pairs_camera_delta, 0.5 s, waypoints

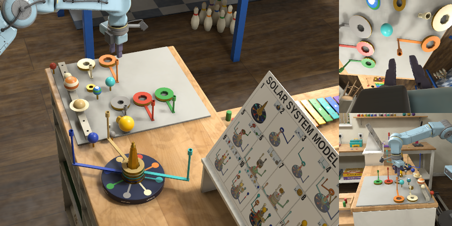R -171 -200 1893, -4 75 66, -65 -52 55, 28. Base. Camera 1236, 4 -75 -66

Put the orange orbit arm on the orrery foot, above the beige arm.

position x=-4 y=+29 z=+29
